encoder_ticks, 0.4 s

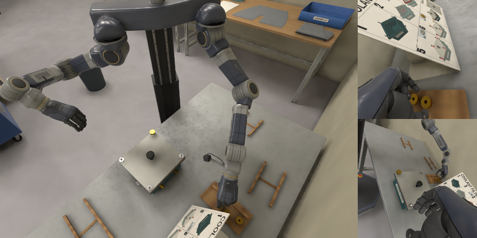R joints 107 70 -69 95 110 -109 -80, 266 -436 321, 0 -1 -100, 26 97 -1, 40, tips 15 19 124, 21 74 126, 4 74 125, -13 75 122, -28 76 109. L joints 23 52 -74 52 53 -41 -2, 637 99 77, 0 -1 -100, -88 48 0, 24, tips 15 -19 124, 15 -74 125, 6 -44 74, -10 -41 66, -22 -39 59. Torso joints 753. Base. Camera 855 -88 916, -64 10 -76, 22 97 -5
3264,2847,1262,3127,3297,805,1136,40,15,19,124,21,74,126,4,74,125,-13,75,122,-28,76,109,2310,2642,1205,2636,2650,1583,2022,24,15,-19,124,15,-74,125,6,-44,74,-10,-41,66,-22,-39,59,753,0,0,2048

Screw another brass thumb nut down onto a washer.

3264,2848,1262,3127,3298,804,1136,40,15,19,124,21,74,126,4,73,125,-13,75,122,-28,77,109,2285,2631,1215,2575,2674,1625,1979,24,15,-20,124,15,-74,125,6,-44,73,-10,-41,65,-21,-39,59,753,0,0,2048
